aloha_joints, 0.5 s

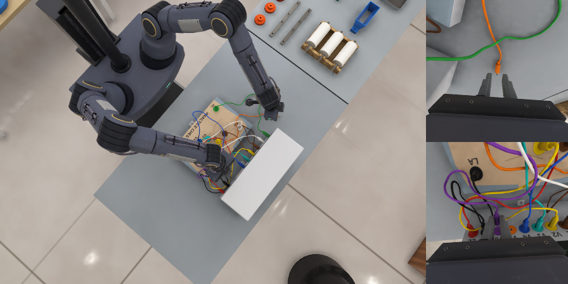R joints -15 51 0 80 -37 41 40, 617 -81 970, 33 0 -94, 2 100 1, 11. L joints -1 52 -7 81 -42 34 55, 626 263 909, 31 16 -94, -46 89 0, 22. Torso joints 577. Base. Camera 617 -150 2131, -10 11 -99, 78 63 -1
[-0.025, 0.903, -0.127, 1.409, -0.732, 0.592, 0.958, 0.20, -0.266, 0.889, -0.001, 1.393, -0.652, 0.714, 0.693, 0.10, 0.577, 0.000, 0.000, 0.000]

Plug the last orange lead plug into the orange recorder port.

[-0.014, 0.966, -0.150, 1.405, -0.742, 0.524, 0.983, 0.00, -0.247, 0.934, 0.012, 1.301, -0.643, 0.742, 0.646, 0.00, 0.577, 0.000, 0.000, 0.000]
